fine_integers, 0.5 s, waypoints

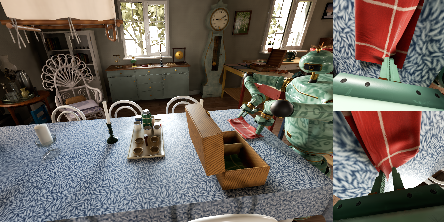R 451 -191 26, 45 -13 -89, 88 24 41, 20. L 391 46 32, 21 5 -98, -94 -26 -21, 1. Base. Camera 857 1073 683, 16 -88 -44, -99 -17 -3
45107,-19102,2594,16864,20875,2513,1976,39112,4586,3191,-23562,18019,-1979,131,0,0,0

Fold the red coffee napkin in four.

44364,-19530,2381,17343,21830,1934,1975,38987,4559,4112,-23916,18293,-1653,2031,1,1,0
